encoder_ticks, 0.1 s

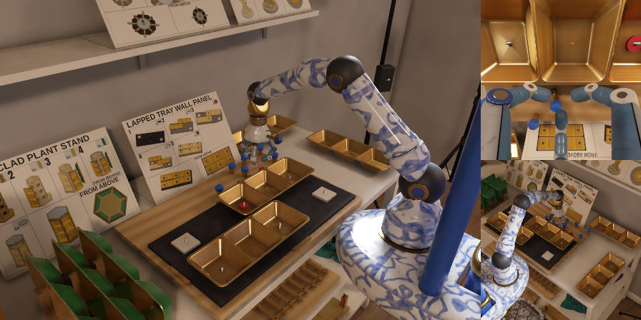R joints -12 39 -14 82 11 61 -64, 590 34 116, -1 1 -100, 49 87 0, 31, tips 0 -24 133, 21 12 133, -20 12 133. Torso joints 520. Base. Camera -185 932 810, 60 -63 -50, -72 -69 1
1907,2495,1890,2982,2170,2739,1317,31,0,-24,133,21,12,133,-20,12,133,520,0,0,2048

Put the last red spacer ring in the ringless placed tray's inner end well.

1982,2546,1893,2895,2172,2769,1257,32,0,-24,132,20,12,133,-21,12,133,520,0,0,2048
